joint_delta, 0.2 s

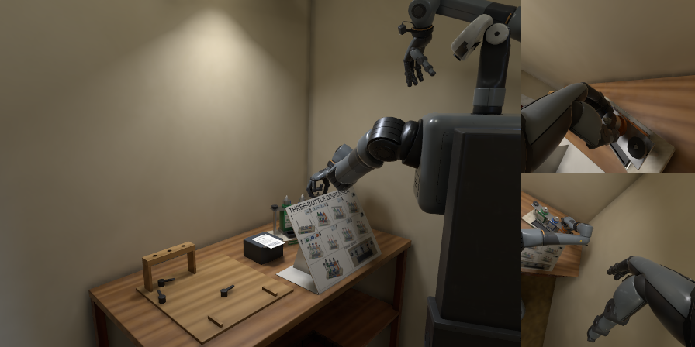R joints 143 30 -81 62 -69 105 -149, 387 118 690, -7 -39 -92, 89 39 -23, 96, tips 17 -13 122, 29 106 123, 6 107 125, -18 107 121. L joints 42 36 -23 57 10 -106 110, 620 481 186, -1 1 -100, 30 -95 -1, 30, tips 17 -24 123, 26 -70 125, 6 -70 125, -13 -40 66. Torso joints 790. Base. Camera -967 268 653, 93 29 -23, 29 -96 -1

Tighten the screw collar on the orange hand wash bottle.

R500500500501500500501500t500500500i500500500m500500500r500500500 L482511499532500512473484t501489497i499509498m500507498r500500498 B500500500
